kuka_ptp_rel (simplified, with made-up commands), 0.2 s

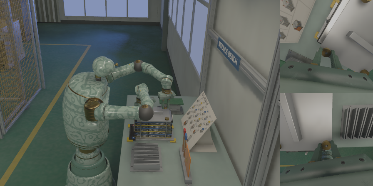R joints 107 19 -87 116 -120 112 52, 387 -28 183, 0 0 -100, 14 -99 0, 27. L joints 119 23 -110 80 -101 96 -50, 575 125 183, 0 0 -100, -96 -28 0, 27. Torso joints 254. Base. Camera 288 -1688 1155, 5 90 -43, 100 -4 2

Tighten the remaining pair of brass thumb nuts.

R: PTP_REL {A1 -2.58, A2 -0.18, A3 2.53, A4 0.04, A5 -3.47, A6 3.77, A7 24.06}
R: GRIP(0.0)
L: PTP_REL {A1 0.68, A2 -0.22, A3 -1.04, A4 -0.01, A5 1.22, A6 -0.78, A7 -25.33}
L: GRIP(0.0)
